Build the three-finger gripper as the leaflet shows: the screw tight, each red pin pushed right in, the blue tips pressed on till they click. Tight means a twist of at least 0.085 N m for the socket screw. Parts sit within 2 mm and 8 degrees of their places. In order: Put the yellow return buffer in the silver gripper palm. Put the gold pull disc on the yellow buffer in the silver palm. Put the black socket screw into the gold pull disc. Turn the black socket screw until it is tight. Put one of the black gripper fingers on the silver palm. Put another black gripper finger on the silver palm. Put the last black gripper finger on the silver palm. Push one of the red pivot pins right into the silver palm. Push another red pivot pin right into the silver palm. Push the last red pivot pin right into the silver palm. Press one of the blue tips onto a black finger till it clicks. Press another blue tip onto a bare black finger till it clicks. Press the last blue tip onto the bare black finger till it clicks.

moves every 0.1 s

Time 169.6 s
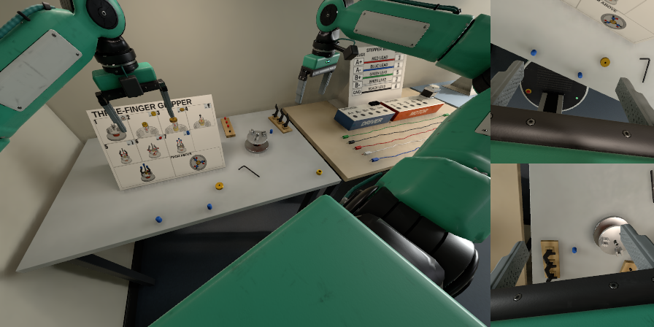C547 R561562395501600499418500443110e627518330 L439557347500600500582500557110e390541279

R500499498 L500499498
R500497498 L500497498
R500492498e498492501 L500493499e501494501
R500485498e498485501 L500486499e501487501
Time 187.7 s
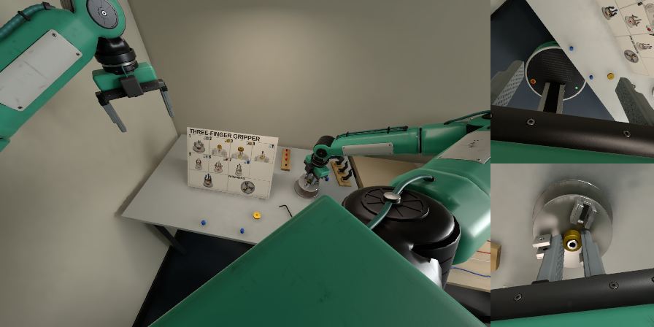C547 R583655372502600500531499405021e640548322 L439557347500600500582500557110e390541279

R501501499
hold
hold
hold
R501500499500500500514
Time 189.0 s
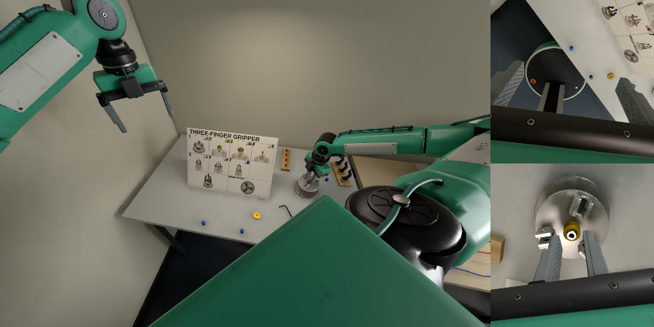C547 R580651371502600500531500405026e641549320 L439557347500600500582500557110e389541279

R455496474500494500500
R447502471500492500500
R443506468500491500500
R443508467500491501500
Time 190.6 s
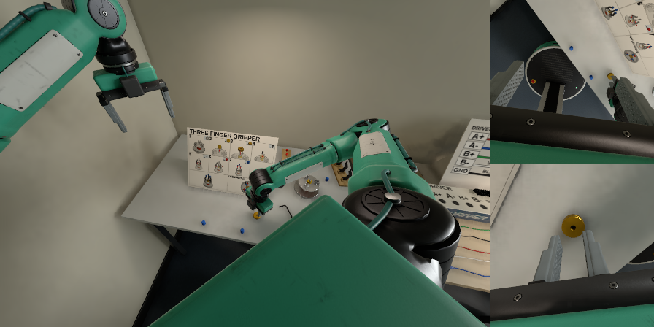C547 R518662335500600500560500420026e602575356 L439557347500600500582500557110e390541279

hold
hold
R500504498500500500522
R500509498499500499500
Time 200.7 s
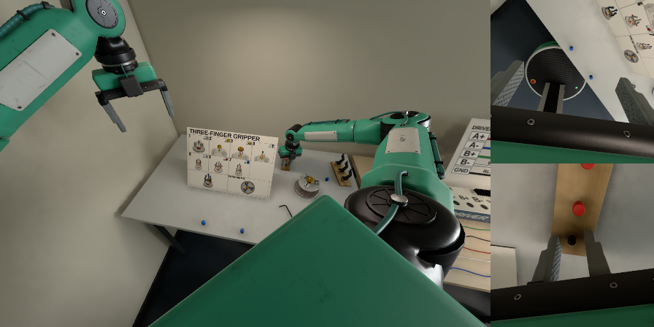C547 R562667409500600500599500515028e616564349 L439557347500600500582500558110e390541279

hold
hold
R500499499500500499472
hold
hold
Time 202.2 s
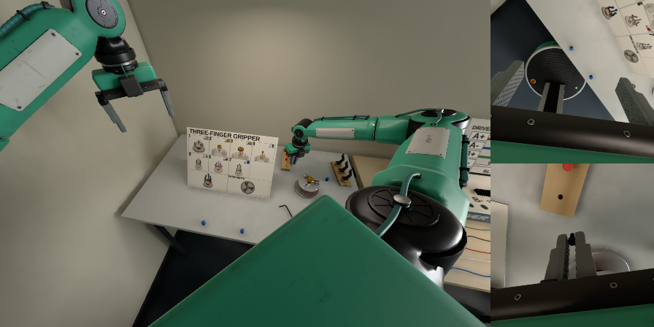C547 R568652397501600500595499530008e628557338 L439557347500600500582500557110e390541278

R528468447499477500500
R527476448499479500500
R524488453499482500500
R519500464499487500500e513491475
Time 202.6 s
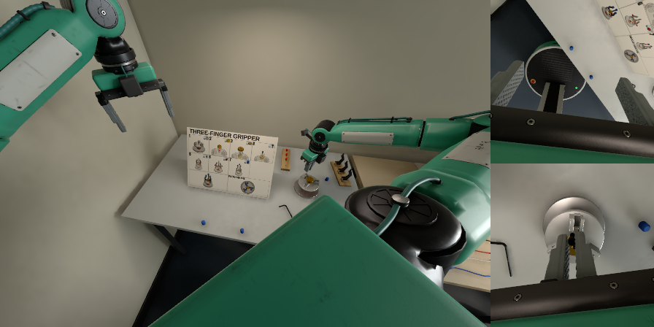C547 R578642380501600500584499555008e641548320 L439557347500600500582500558110e390541279

R511509479e506498488
R503510492
R501507497
hold
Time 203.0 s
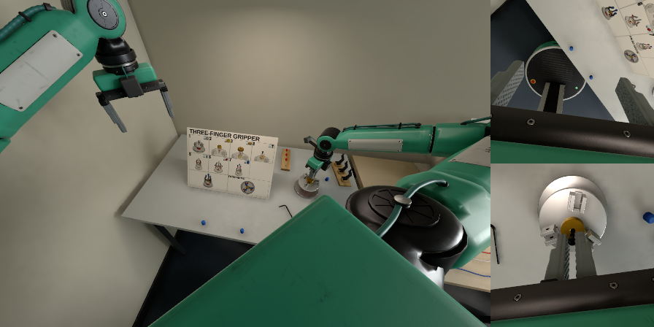C547 R582646372500600499579500561008e642548317 L439557347500600500582500558110e390541279

hold
R500499498
hold
hold
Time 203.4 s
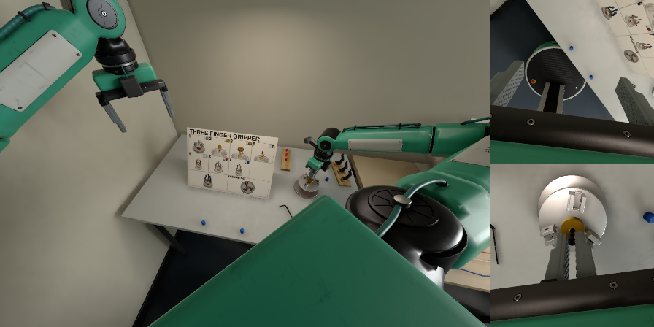C547 R582646372500600499579500561008e643548317 L439557347500600500582500558110e390541279

hold
R499500500
R499502500
R500504500
R500504499
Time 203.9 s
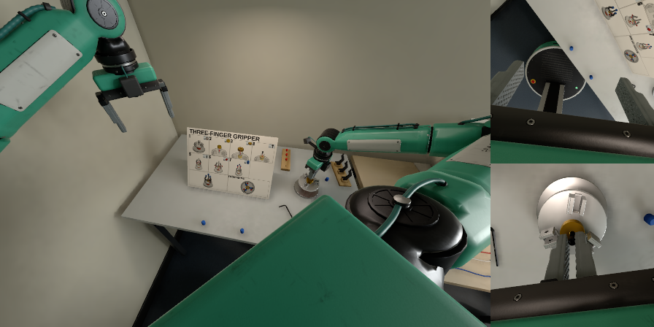C547 R582648373500600499579500561008e642548318 L439557347500600500582500557110e390541279

R500504498
R499504498
R499504498
R500503499
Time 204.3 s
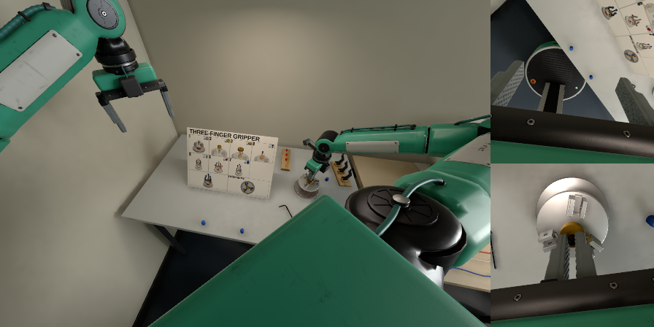C547 R582650372501600499579500561008e642548319 L439557347500600500582500557110e390541279

R500502499
hold
R500501499
hold
hold
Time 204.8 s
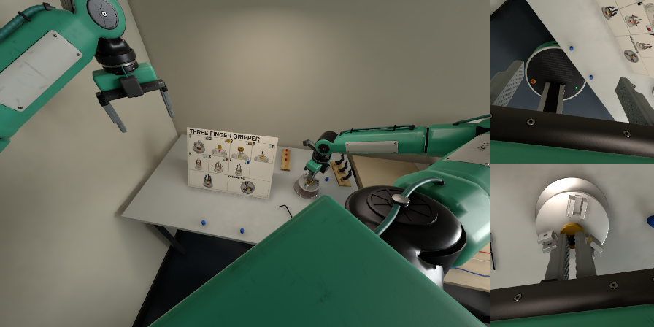C547 R582650373500600499579500561008e642548319 L439557347500600500582500558110e390541279

R500501499500524500500
R500501499500549500500
R500501499500562500500
R500501499500563500500
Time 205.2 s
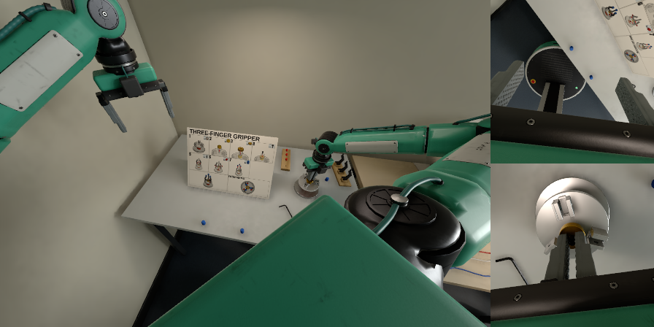C547 R582650373500600499599500511008e641548319 L439557347500600500582500557110e390541279

R500500499500563500500e499504502
R500500499500562500500
R500500499501562500500
R500500499501563499500
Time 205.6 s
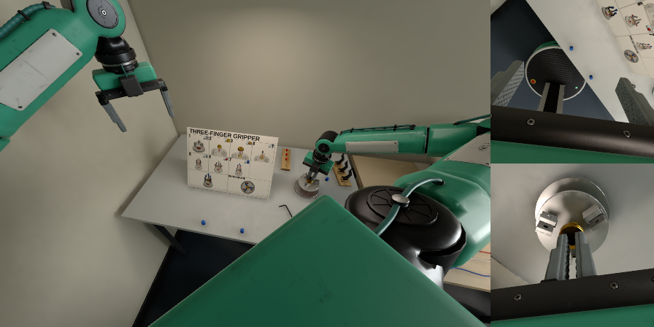C547 R582650373500600499571499430008e642548319 L439557347500600500582500557110e390541279

R500500499500563500500e499505503
R500500499500563500500
R500500499500563500500
R500500499500562500500
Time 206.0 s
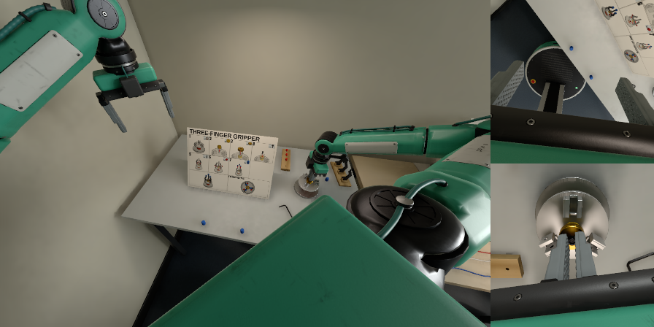C547 R582651373501600499500499400008e642549319 L439557347500600500582500557110e390541279

R500500499501562500500
R500500499501563500500
R500500499500563500500e501505501
R500500499500562500500
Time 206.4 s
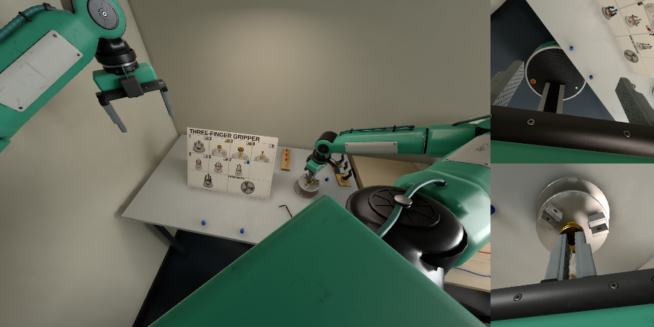C547 R582651373501600499416500446008e642549319 L439557347500600500582500557110e390541279

R500500499501562500500
R500500499501562500500
R500500499501562500500
R500500499500563501500
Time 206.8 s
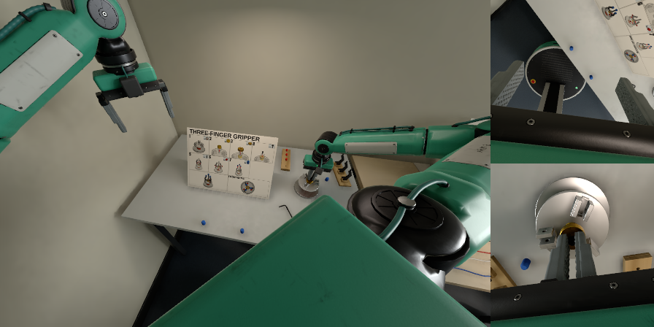C547 R582651373501600499402501521008e642550319 L439557347500600500582500557110e390541279

R500500499501563501500e500503501
R500500499501562500500
R500500499501562500500
R500500499500562500500
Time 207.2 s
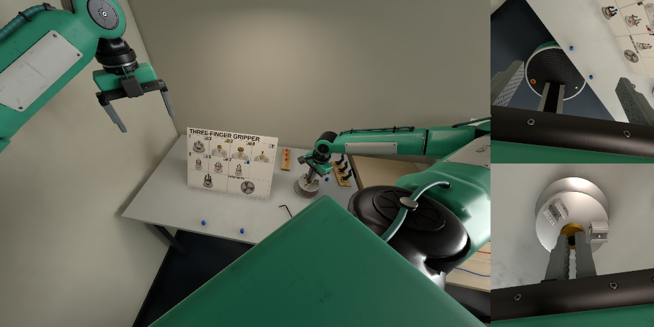C547 R582651373501600499455501589008e642550319 L439557347500600500582500558110e390541279

R500500499500562500500
R500500499501558500500e500503501
R500500499501538500500
hold
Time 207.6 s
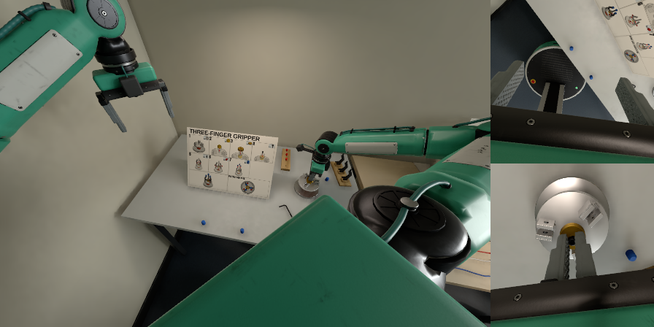C547 R582650373501600499537501593008e642550318 L439557347500600500582500558110e390541279

hold
hold
R500499499500500500514
R500499499500500500508
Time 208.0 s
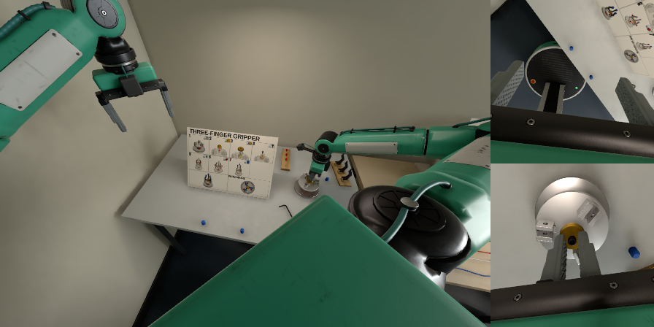C547 R582650373501600499542501591014e642550318 L439557347500600500582500557110e390541279

hold
hold
R499499498501486500500
R500499498500463500500
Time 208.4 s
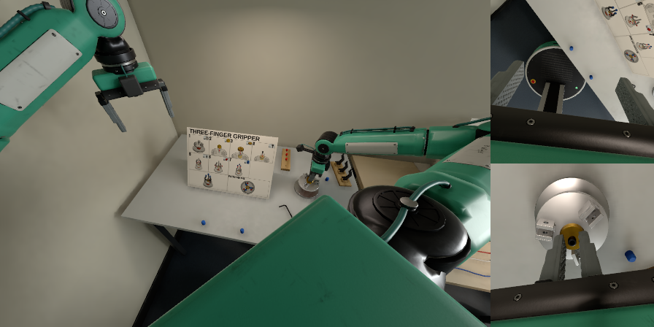C547 R582651372501600499536500593016e642550318 L439557347500600500582500557110e390541279

R500498499500445500500
R500498499500439500500e500503502
R499498499500438500500
R499497499500438500500
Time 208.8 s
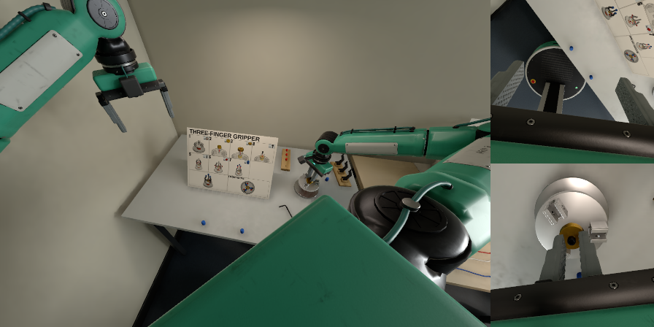C547 R582650373501600499446501584016e642550318 L439557347500600500582500557110e390541279

R500498498500438500500
R500499498500438500500
R500499499500438500500
R500499499500438499500e499502503
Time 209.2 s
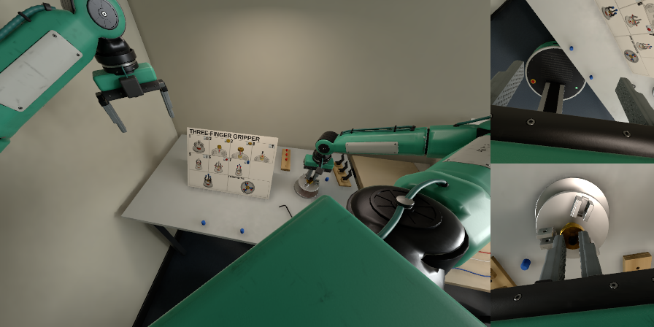C547 R582650372500600499402501521016e642549318 L439557347500600500582500557110e390541279

R499499499500438499500
R499498499500438500500
R500499498499438500500
R500499499500438500500
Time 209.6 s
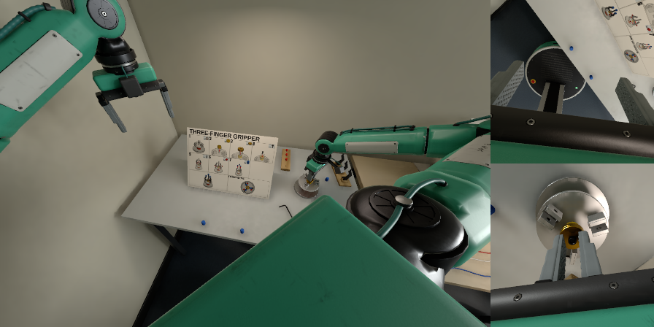C547 R582650372501600499430500429016e642549319 L439557347500600500582500558110e390541279

R500499499500438500500e499503502
R500498499500438500500
R500498499500438500500
R500499498500438500500
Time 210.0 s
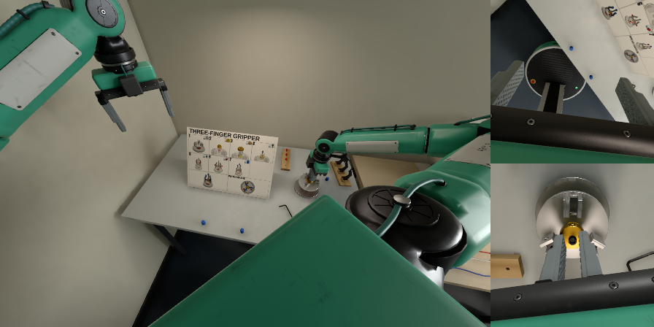C547 R582650373500600499511499401016e642548319 L439556347500600500582500557110e390541279

R499499499500438500500
R499499499500438500500
R500499499500438500500e500504502
R500499498501438500500
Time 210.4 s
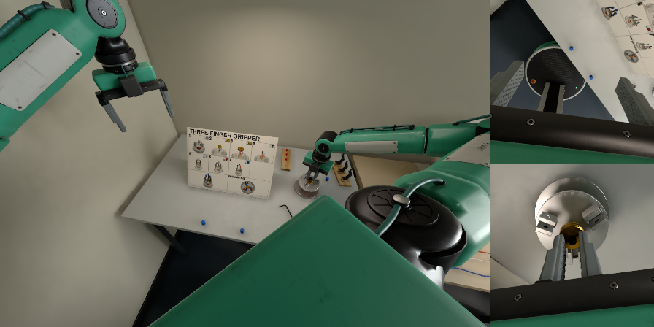C547 R582650372501600499584499446016e642549319 L439557347500600500582500557110e390541279

R500498499501438500500
R501499498500438500500
R499499499500438500500
R499499499500438500500
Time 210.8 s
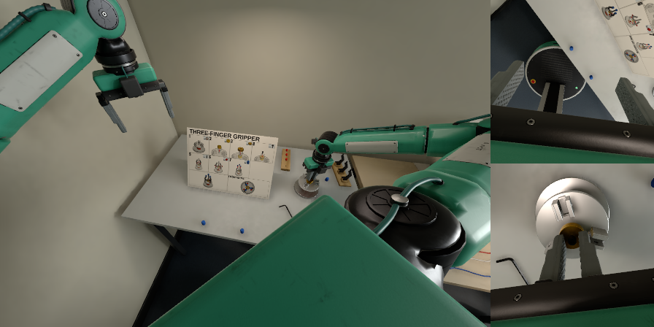C547 R582650373501600499595500532016e641548319 L439557347500600500582500558110e390541279

R500499499500451500500
R501499498500475500500
hold
hold
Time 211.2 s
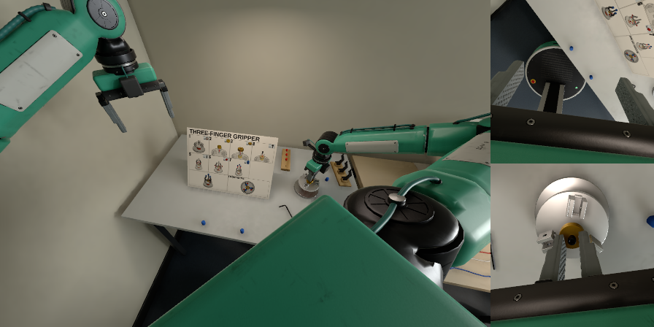C547 R582650372501600499579500561016e641548319 L439557347500600500582500557110e390541279

hold
R499499499500500500484
hold
hold
hold
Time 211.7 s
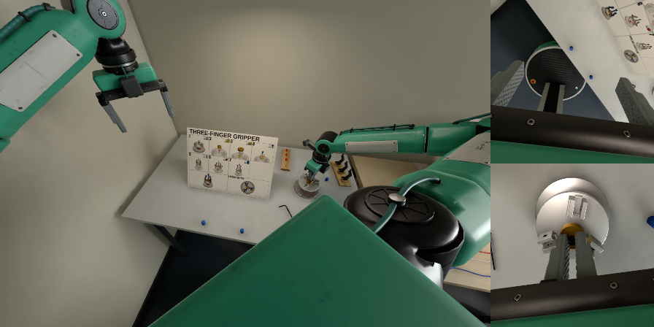C547 R582650372501600499579500561009e641548319 L439557347500600500582500557110e390541279

R500498499500514500500e500504501
R500498499500537500500
R500498499501555500500
R500498499501561500500
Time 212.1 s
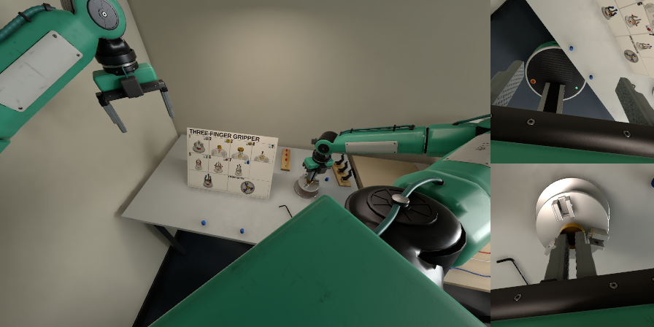C547 R582651372500600499600500510009e641548319 L439557347500600500582500557110e390541279

R500498499500562500500e500503501
R500498499500562500500
R500498499500562500500
R500498499500562500500
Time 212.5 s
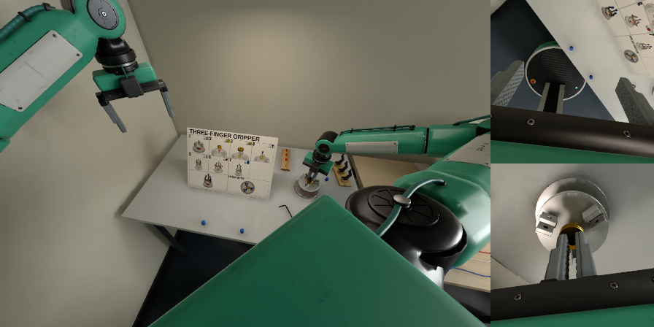C547 R582651372500600499570499429009e642549319 L439557347500600500582500557110e390541279

R500499499500562499500
R500499499500562499500e500505502
R500499499501562500500
R500498499501562500500
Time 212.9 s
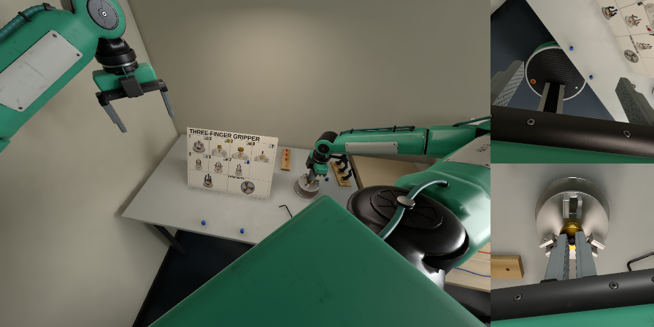C547 R582651373501600499489499401009e642549319 L439557347500600500582500557110e390541279

R500499499500562500500
R499499499500562500500
R499499499501562500500
R500499499501562500500e501503500
